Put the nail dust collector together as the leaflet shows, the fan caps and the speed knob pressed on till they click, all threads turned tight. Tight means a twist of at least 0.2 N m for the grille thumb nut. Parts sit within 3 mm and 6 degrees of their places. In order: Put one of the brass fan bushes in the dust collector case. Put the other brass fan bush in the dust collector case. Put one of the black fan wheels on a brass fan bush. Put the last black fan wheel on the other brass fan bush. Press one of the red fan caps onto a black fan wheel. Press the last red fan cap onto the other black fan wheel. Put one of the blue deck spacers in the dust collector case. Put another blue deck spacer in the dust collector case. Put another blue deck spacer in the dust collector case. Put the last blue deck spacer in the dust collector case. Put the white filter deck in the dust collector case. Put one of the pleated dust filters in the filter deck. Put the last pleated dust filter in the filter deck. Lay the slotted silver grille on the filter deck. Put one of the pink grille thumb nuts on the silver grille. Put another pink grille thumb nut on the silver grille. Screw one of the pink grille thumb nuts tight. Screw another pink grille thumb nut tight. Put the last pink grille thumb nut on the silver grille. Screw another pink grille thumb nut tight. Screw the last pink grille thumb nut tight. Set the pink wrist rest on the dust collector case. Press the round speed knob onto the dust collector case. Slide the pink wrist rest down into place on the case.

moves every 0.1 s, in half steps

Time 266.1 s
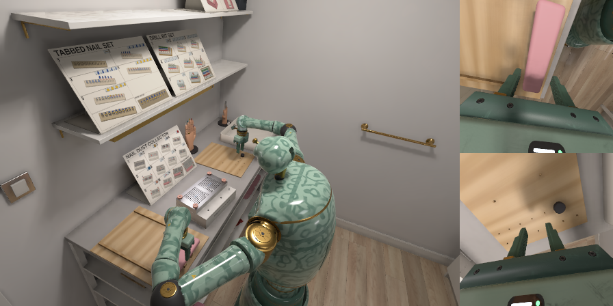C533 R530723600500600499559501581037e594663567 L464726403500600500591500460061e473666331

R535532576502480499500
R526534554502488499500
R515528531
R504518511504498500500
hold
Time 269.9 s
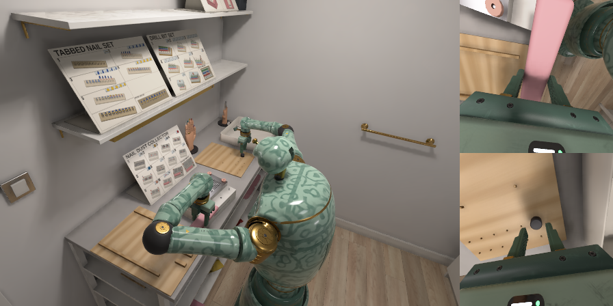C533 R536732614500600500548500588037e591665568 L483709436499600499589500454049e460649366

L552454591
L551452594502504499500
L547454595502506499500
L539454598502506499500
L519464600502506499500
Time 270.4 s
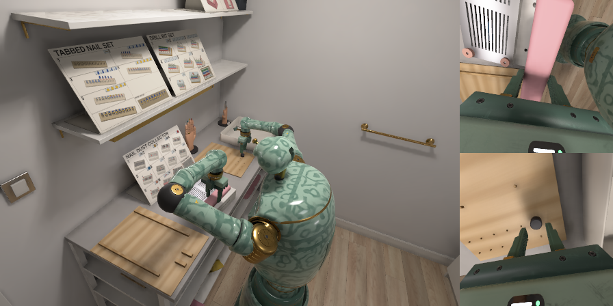C533 R536732614500600500548500588037e591665568 L494697461500600499586500449049e464638394

L500480597
L488532572504504499500
L487578542
L490590517
L495576504503502501500
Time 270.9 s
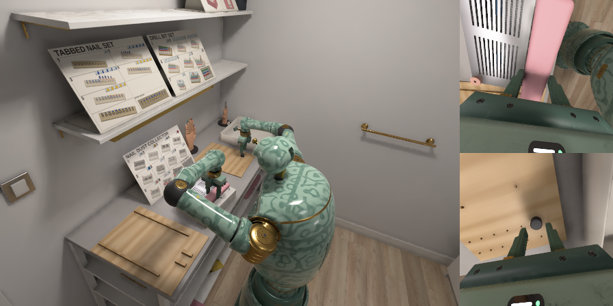C533 R536732614500600500548500588037e591665568 L492710474500600500585500447049e465646408

L498550501
L499526498500500500500
L500512500
hold
hold
hold
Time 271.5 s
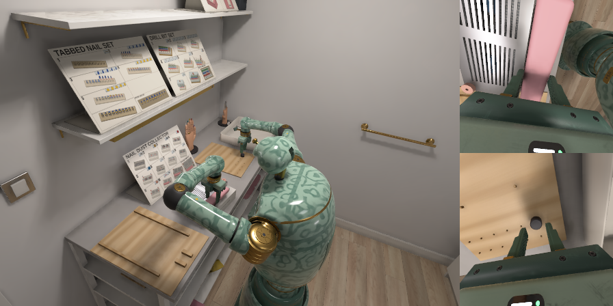C533 R536732614500600500548500588037e591665568 L492716474500600500585500447049e464651409

L500506496
L500514494
L499516496500502500500
L499514498
L501512497
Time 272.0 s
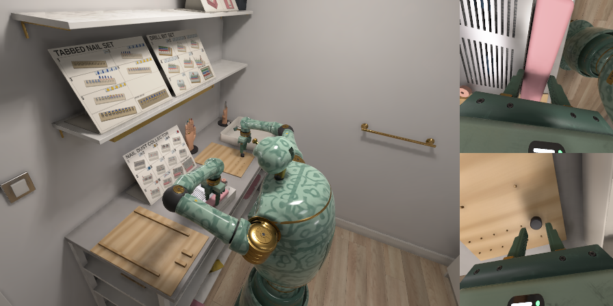C533 R536732614500600500548500588037e591665568 L491720473500600500584500446049e463653409

L501510497
L500506500
hold
hold
hold
R501514497
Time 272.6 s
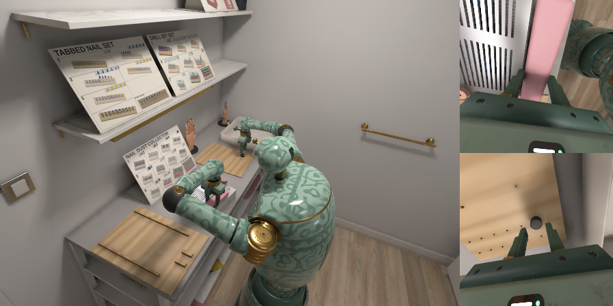C533 R536732614500600500548500588037e591665568 L491721473500600500584500446049e463654409

R501528497
R502534499
R500528500
R500524500
R500520500
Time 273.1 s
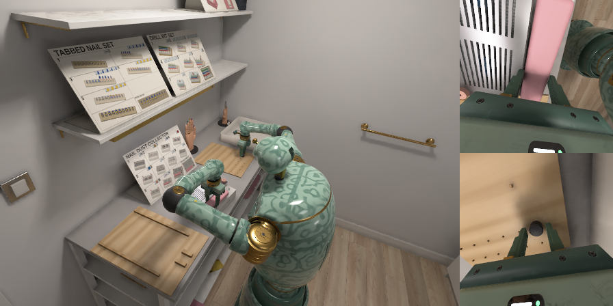C533 R536739614500600500548500588037e590667568 L491721473500600500584500446049e463654409

R502512499
hold
hold
R499498498500500500463
hold
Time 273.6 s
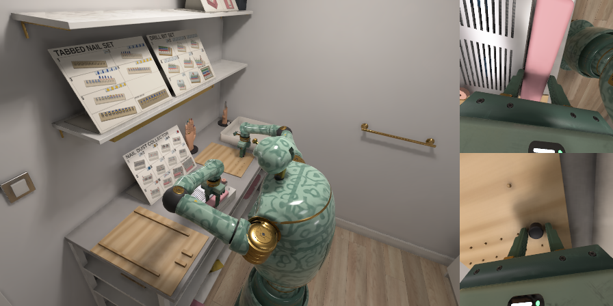C533 R536741614500600500548500588027e589668568 L491721473500600500584500446049e463654409

hold
R502498499
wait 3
R500482500 L501498497500500500510
R500464494 L501496497500500500509
R495450465 L501484497
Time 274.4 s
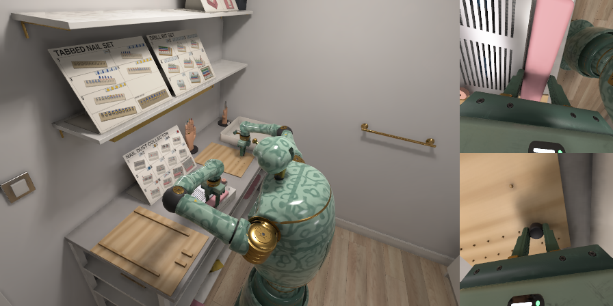C533 R536738614500600500548500588027e590667568 L491721473500600500584500446049e463654409

R487446436 L496470491
R482452412 L482466460
R478462397 L466474425
R475470389 L456486406
R477474389e513492499 L453494400500498500500
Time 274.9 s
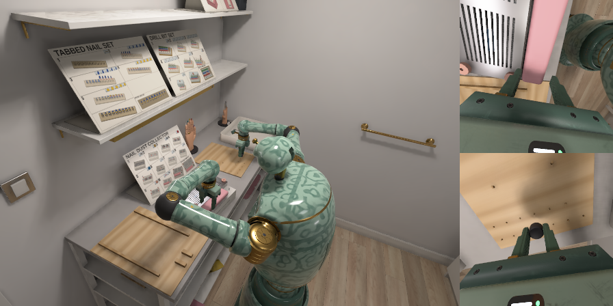C533 R531727591500600501548499588027e600666566 L485715460500600500584500446058e459650394

R478478390e502486499 L453498400e486512385
R477476389 L452502396e494520384
R477476389 L452506396
R477478389 L452508396
R477478389497498499500 L456512401
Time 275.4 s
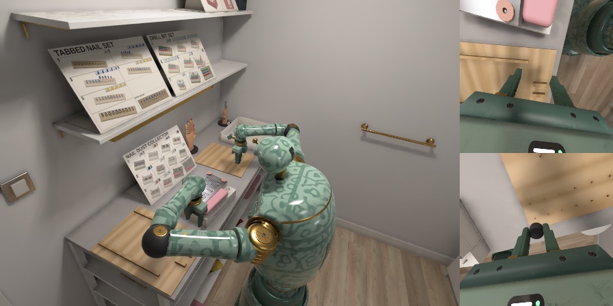C533 R525721563500600501548499588027e598662567 L473715434500600501585501447058e459655363

R477476389 L458518407
R477476389 L471522432
R477478389e440458496 L482522460
R476480391e432450491 L491514484
R478480390
